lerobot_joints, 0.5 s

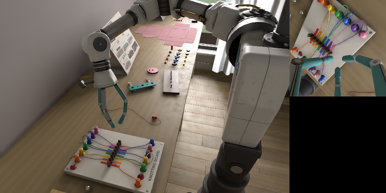R joints 99 36 -112 98 -65 68 -51, 430 -19 84, -28 25 -93, 19 -93 -31, 26, tips 0 -19 199, 17 10 199, -17 10 199. Torso joints 334. Base. Camera 114 502 645, 28 -76 -59, -93 -36 1
{"j1.pos": 98.6, "j2.pos": 35.8, "j3.pos": -111.6, "j4.pos": 97.7, "j5.pos": -64.8, "j6.pos": 68.2, "j7.pos": -50.7, "grip.pos": 15, "thumb_x.pos": 0.0, "thumb_y.pos": -19.4, "thumb_z.pos": 199.5, "index_x.pos": 16.5, "index_y.pos": 9.6, "index_z.pos": 199.2, "middle_x.pos": -16.5, "middle_y.pos": 9.7, "middle_z.pos": 199.5, "t1.pos": 334.2, "forward.pos": 0.0, "left.pos": 0.0, "turn_left.pos": 0.0}

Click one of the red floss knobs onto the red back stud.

{"j1.pos": 87.7, "j2.pos": 38.6, "j3.pos": -104.7, "j4.pos": 65.3, "j5.pos": -53.6, "j6.pos": 86.4, "j7.pos": -105.7, "grip.pos": 15, "thumb_x.pos": 0.0, "thumb_y.pos": -19.9, "thumb_z.pos": 199.1, "index_x.pos": 17.1, "index_y.pos": 9.8, "index_z.pos": 199.0, "middle_x.pos": -17.2, "middle_y.pos": 10.3, "middle_z.pos": 199.3, "t1.pos": 334.2, "forward.pos": 0.1, "left.pos": 0.0, "turn_left.pos": 0.0}
